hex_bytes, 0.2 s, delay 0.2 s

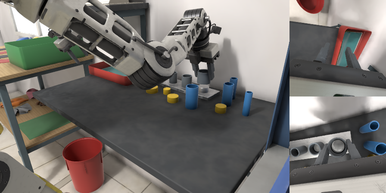R 203 257 748, 27 93 26, 72 -1 -70, 47. L -301 229 984, 33 88 34, 62 -47 63, 45. Base. Camera 335, -2 41 91, 100 4 0

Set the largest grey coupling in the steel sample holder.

800800800800800800AAB800800800800800800979800800800
